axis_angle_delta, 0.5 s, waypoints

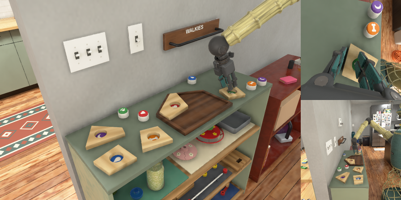R 625 -359 42, -13 -38 -91, -95 31 0, 36. Base. Camera 200 622 582, 60 -60 -52, -73 -68 -5

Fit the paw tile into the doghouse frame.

position: 0.0 0.1 -0.3; rotation: -0.12 -0.12 0.99 1.0; gripper: 1.3
base: 0.0 0.0 0.0
